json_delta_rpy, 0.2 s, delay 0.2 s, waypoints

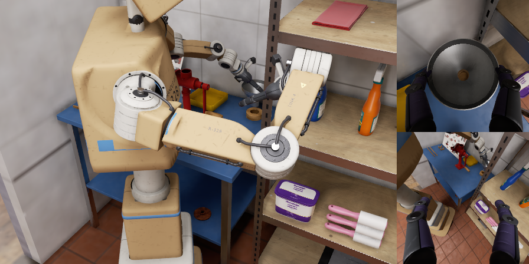R 356 -29 505, -18 76 -63, 96 28 7, 126, tips 0 -74 146, 0 74 147. L 456 645 155, 58 28 -76, 44 -90 1, 126, tips 0 73 146, 0 -72 146. Base. Camera 119 -1039 1104, 3 82 -57, 100 -6 -2

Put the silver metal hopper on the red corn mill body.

{"right": {"position": {"x": -0.4, "y": 0.0, "z": 0.4}, "rotation": {"roll": 0.1, "pitch": -0.1, "yaw": 0.0}}, "left": {"position": {"x": -18.4, "y": 18.0, "z": 48.0}, "rotation": {"roll": 0.6, "pitch": 0.4, "yaw": -0.5}, "grip": 0.90, "thumb": {"thumb_x": 0.0, "thumb_y": -19.0, "thumb_z": 5.2}, "index": {"index_x": 0.0, "index_y": 28.7, "index_z": 5.0}}, "base": {"forward": 0.5, "left": -0.3, "turn_left": 0.0}}
